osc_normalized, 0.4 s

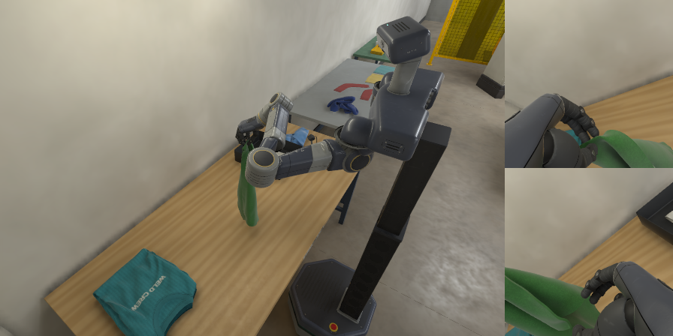R 411 72 1145, 36 88 -32, 86 -45 -26, 36, tips 15 21 124, 24 72 125, 6 72 125, -10 40 66, -22 39 60. L 497 198 1327, 8 3 -100, -94 -34 -8, 4, tips 12 -40 122, 23 -60 125, 6 -58 125, -10 -43 56, -22 -42 51. Base. Camera -59 973 1987, 43 -63 -64, -83 -56 0

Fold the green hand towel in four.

[0.082, 0.255, -0.054, 0.065, 0.033, -0.089, 0.25, 0.000, 0.000, 0.000, 0.000, 0.000, 0.000, 0.000, 0.000, 0.000, 0.000, 0.000, 0.000, 0.000, 0.000, 0.000, 0.001, 0.004, -0.001, 0.000, 0.000, 0.000, 1.00, 0.000, 0.000, 0.000, 0.000, 0.000, 0.000, 0.000, 0.000, 0.000, 0.000, 0.000, 0.000, 0.000, 0.000, 0.000, 0.000, 0.000, 0.000]
